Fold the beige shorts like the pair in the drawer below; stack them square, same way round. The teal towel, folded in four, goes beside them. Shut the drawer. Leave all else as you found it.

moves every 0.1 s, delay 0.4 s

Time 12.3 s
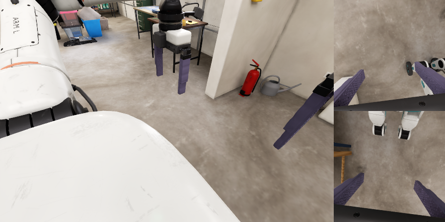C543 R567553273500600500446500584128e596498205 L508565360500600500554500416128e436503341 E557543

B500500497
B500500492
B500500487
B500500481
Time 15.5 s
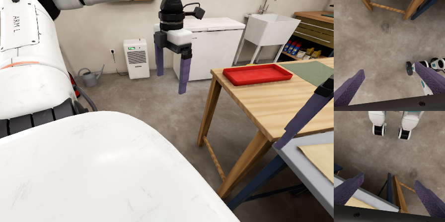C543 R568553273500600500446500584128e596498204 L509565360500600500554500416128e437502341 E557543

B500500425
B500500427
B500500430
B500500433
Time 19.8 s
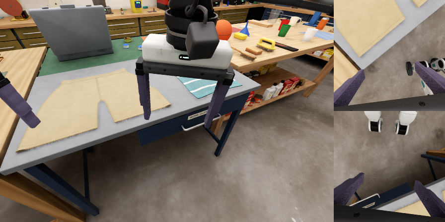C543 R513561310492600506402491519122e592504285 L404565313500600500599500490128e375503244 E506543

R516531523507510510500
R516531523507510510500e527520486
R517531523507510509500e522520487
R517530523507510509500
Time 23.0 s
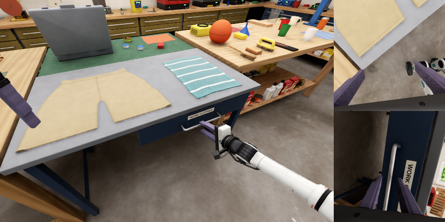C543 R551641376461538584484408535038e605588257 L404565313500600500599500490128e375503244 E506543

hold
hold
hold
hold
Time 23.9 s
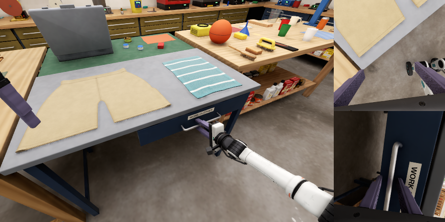C543 R548644382461538584484407534038e600587262 L404565313500600500599500490128e375503244 E506543

hold
R501503499500500500500
hold
hold
R503503495
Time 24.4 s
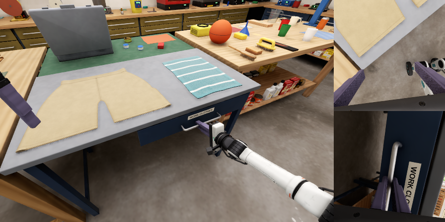C543 R548643382461537584484407533012e600587262 L404565313500600500599500490128e375503244 E506543

R505503490
R506503487
R508502484
R510503480
R511503477
R512503474
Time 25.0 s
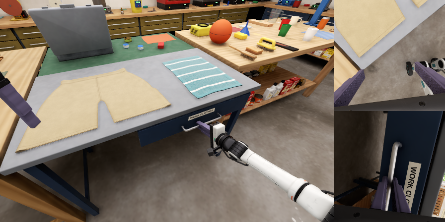C543 R549643380461537584484407533012e602588259 L404565313500600500599500490128e375503244 E506543

R513502474
R513502474e513503474
R512502475e511503474
R512502475
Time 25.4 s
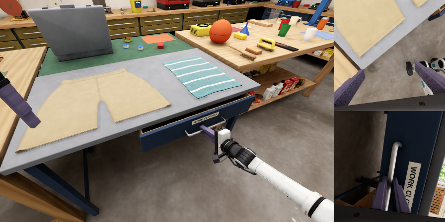C543 R553643371461537584484407533012e607590250 L404565313500600500599500490128e375503244 E506543

R512502474
R513502474
R513502474
R512502475
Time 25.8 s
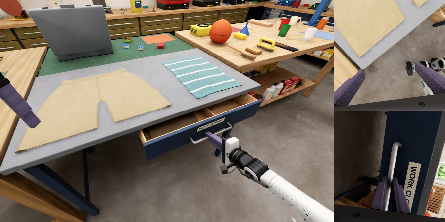C543 R558643360461537584484407533012e612592238 L404565313500600500599500490128e375503244 E506543

R512503475
R513502474
R513503474
R513503475
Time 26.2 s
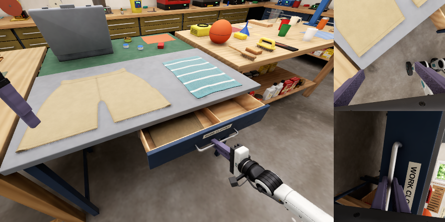C543 R563643349461537584484407533012e617590228 L404565313500600500599500490128e375503244 E506543

R513503475
R513503474
R513503474
R513503474
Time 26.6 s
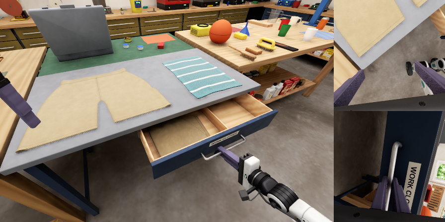C543 R568643339461537584484407533012e621588218 L404565313500600500599500490128e375503244 E506543

R513503475e511484484
R513503475e511483486
R512503476e509484486
R510503480e507487489
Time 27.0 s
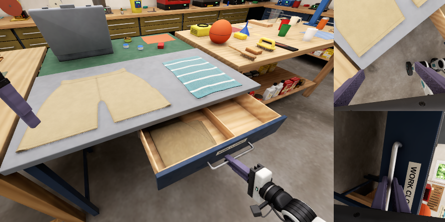C543 R573643328461537584484407533012e624583209 L404565313500600500599500490128e375503244 E506543

R507503487
R504502493
hold
hold
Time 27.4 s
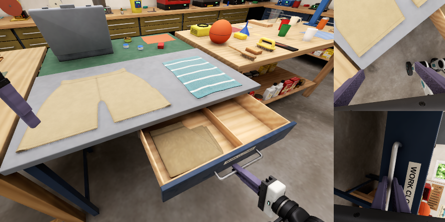C543 R578643318461536584484407533012e628577203 L404565313500600500599500490128e375503244 E506543

hold
R503502495
R505502491498500499500
R506502489
R506502490
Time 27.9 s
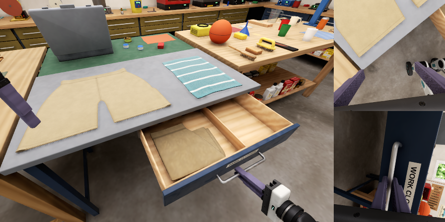C543 R579643317461537584484407533012e628576202 L404565313500600500599500490128e375503244 E506543

R506502491
R505502491
R504502494
hold
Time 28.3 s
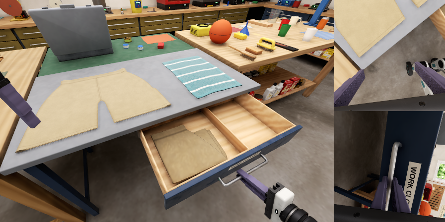C543 R580643313461538584484407534012e629574200 L404565313500600500599500490128e375503244 E506543

hold
R504502495
R505502491
R506502490
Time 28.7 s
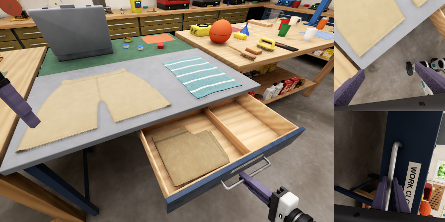C543 R581643311461538584484407534012e630572199 L404565313500600500599500490128e375503244 E506543

R506502490
R506502490
R505502491
R504502494
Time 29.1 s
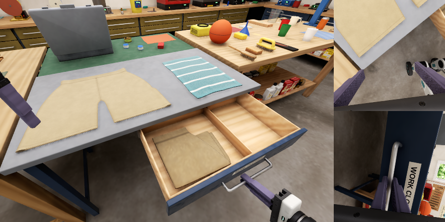C543 R582643308461538584484407534012e630570198 L404565313500600500599500490128e375503244 E506543

hold
hold
R503502495
R505502492
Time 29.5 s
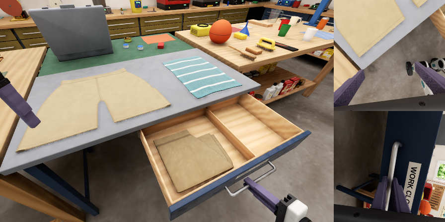C543 R584643305461538584484407534012e631568196 L404565313500600500599500490128e375503244 E506543

R506502490
R506502490
R506502490500500500500
R506502491
R504502494
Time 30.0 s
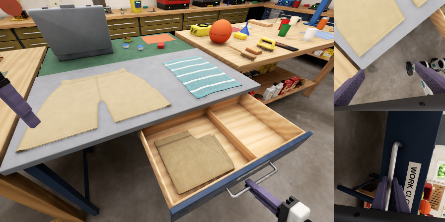C543 R585643303461538584484407534012e632566195 L404565313500600500599500490128e375503244 E506543

hold
hold
R502502499500501500528
hold
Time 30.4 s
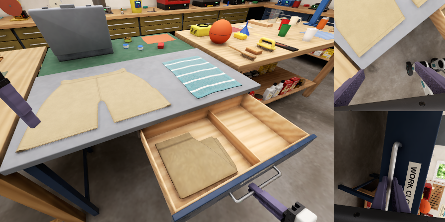C543 R586643300461538584484407534012e633564195 L404565313500600500599500490128e375503244 E506543

hold
R502502499499500500500
hold
hold
hold
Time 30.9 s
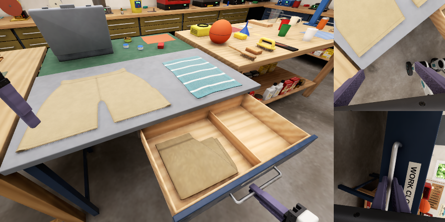C543 R586643300461537584484407534012e632564194 L404565313500600500599500490128e375503244 E506543

hold
R501499498
R504496491
R508492483
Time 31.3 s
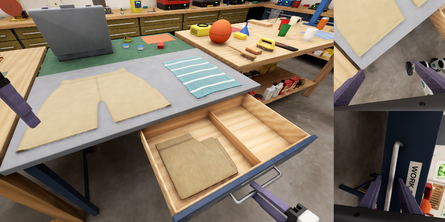C543 R587644299461538584484407534040e633564195 L404565313500600500599500490128e375503244 E506543

R510490479
R509491480499501500500
R507497487494501497500
R503503494489500494500
R501506496487500494500
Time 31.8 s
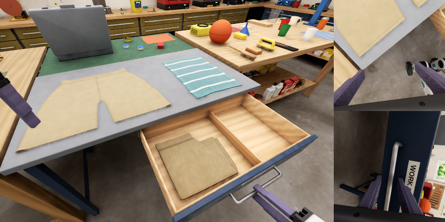C543 R589641294461538584484408535040e635557193 L404565313500600500599500490128e375503244 E506543

R502506495487500494500
R502506495486500493500
R502505495486500493500
R502505494486500494500
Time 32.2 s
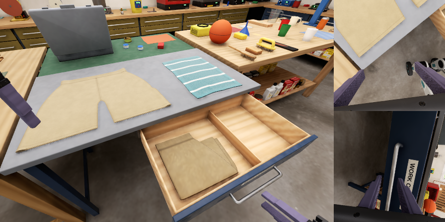C543 R592641289464550579479413545040e636549191 L404565313500600500599500490128e375503244 E506543

R503506494486499494500
R503506494486500494500
R503505494486500493500
R502505493486500493500
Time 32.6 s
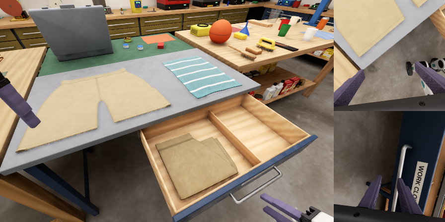C543 R593643287470569566471427562040e632553184 L404565313500600500599500490128e375503244 E506543

R503505493485500494500
R503504494485500494500
R503501494486500494500
R502484498488503495500
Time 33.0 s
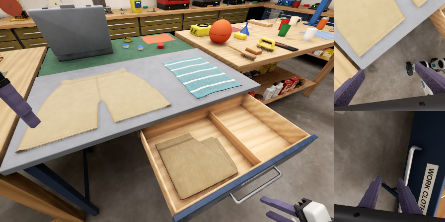C543 R594645284477584550465445576040e633557188 L404565313500600500599500490128e375503244 E506543

R499465502489506496500
R498459503489506497500
R499461503490506497500e503499523
R499463503490506497500e497521517
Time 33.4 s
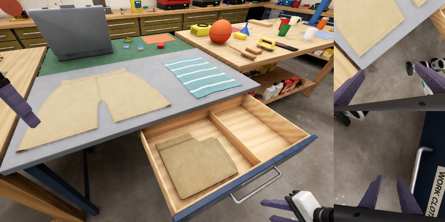C543 R595646281486594530462467586040e638554200 L404565313500600500599500490128e375503244 E506543

R498465503491506498500e495525521
R495467506492507498500e493527529
R486474514495511499500e487534538
R478479522498514500500e485530545
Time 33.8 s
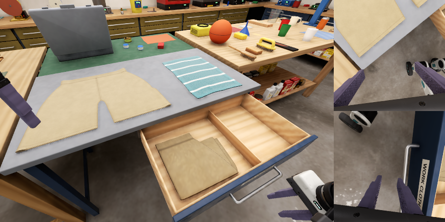C543 R595628283493598516469483594040e640554211 L404565313500600500599500490128e375503244 E506543

R475481524499515500500e485518549
R474480525499516500500e485508549
R474480525499516500500e485500548
R475480524499515500500e485494545
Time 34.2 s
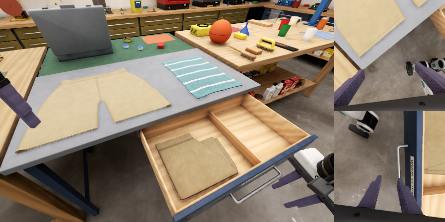C543 R590615287496600507483493598040e635566227 L404565313500600500599500490128e375503244 E506543

R475481524500516500500e485490542
R475481524500516501500e484486540
R474481524499516501500e483483538
R474481524499516501500e482479536
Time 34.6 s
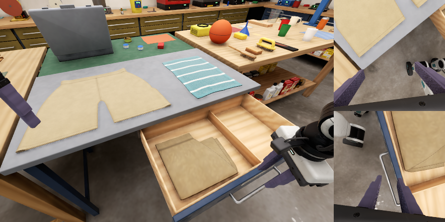C543 R579607298499600505507495600040e628567248 L404565313500600500599500490128e375503244 E506543

R474481524499515500500e482477533
R475481523499515500500e482475530
R475481524500516501500e481473527
R474481524500516501500e480471525
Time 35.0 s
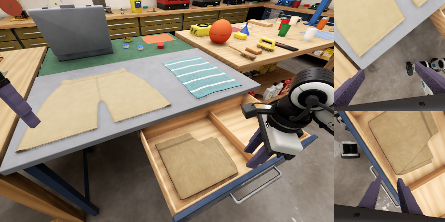C543 R567598309500600504531497595040e620560266 L404565313500600500599500490128e375503244 E506543

R474481523499515501500e479469523
R474481523499515500500e478469520
R474481524500516500500e476467518
R474481524500516501500e474468516 Le500500500
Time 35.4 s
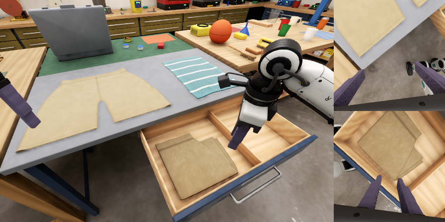C543 R556590319500600502554498584040e611548279 L404565313500600500599500490128e375503244 E506543

R474481523499515501500e471469514
R477484520500513500500e475472509
R488491511501507500500e487485504
Re497496501
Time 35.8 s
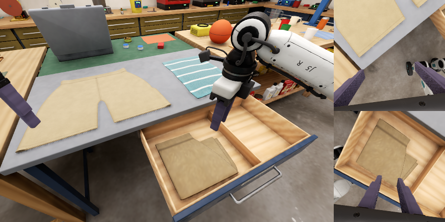C543 R544581330501600500572499569040e600533287 L404565313500600500599500490128e375503244 E506543

R501500500500500501500
hold
hold
R501495490500506500520e506493497
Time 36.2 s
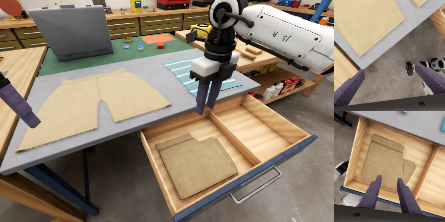C543 R537575337501600499582500557040e593525290 L404565313500600500599500490128e375503244 E506543

R502490479500513500500e514485492
R503488475501515500500e516481490
R503489475500515499500e514482490
R502489476499514500500e512486491
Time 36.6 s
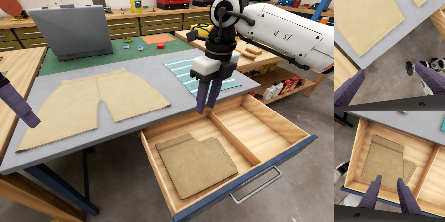C543 R537575336500600499583501556040e594524289 L404565313500600500599500490128e375503244 E506543

R502489476499514500500
R502489475500515500500
R502488475500515500500
R502488475499514500500
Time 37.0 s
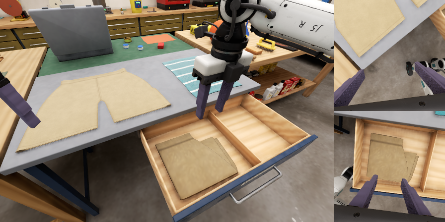C543 R538570325500600500593500536060e601517285 L404565313500600500599500490128e375503244 E506543

R503488476499514500500
R502489476500515500500
R502489476500515500500
R502488475499514500500
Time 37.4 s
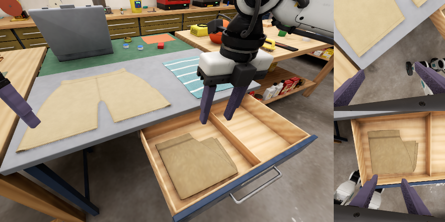C543 R539565314500600501599500514060e605513281 L404565313500600500599500490128e375503244 E506543

R502489477499513500500
R502494486499508500500
hold
hold
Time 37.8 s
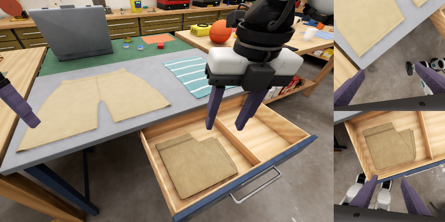C543 R540560303500600501600500491060e609510277 L404565313500600500599500490128e375503244 E506543

R499500501500500499500
R499500500
R500500500500500500500
hold
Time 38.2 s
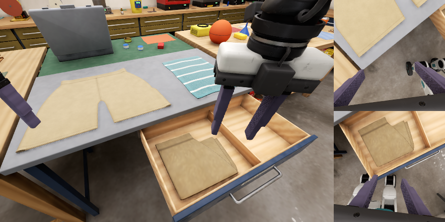C543 R540558298500600500598500481060e610508276 L404565313500600500599500490128e375503244 E506543

B500500504
B500500510
B500500518
B500500526
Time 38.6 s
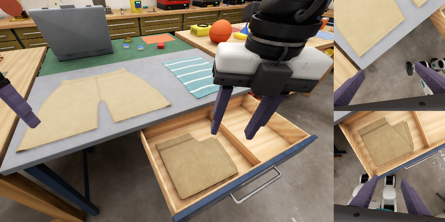C543 R540558298500600500598500481060e610508276 L404565313500600500599500490128e375503244 E506543

L499500499 B500500534
R499500500 B500500540
B500500547
B500500553
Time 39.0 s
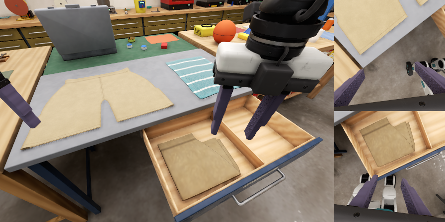C543 R540558298500600500598500481060e609508277 L404565313500600500599500490128e374503243 E506543

B500500558
B500500563
B500500568
L499500499 B500500572
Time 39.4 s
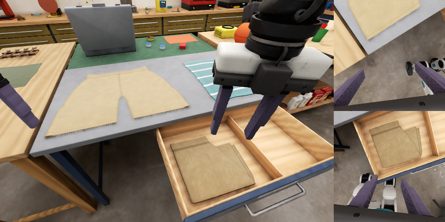C543 R540558299500600500598500481060e608508279 L404565313500600500599500490128e374503241 E506543

B500500575
R499500500 B500500577
B500500579
B500500581
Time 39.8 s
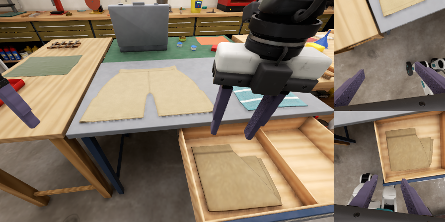C543 R540558299500600500598500481060e607508279 L404565313500600500599500490128e374504240 E506543

B500500581
B500500581
B500500580
B500500578
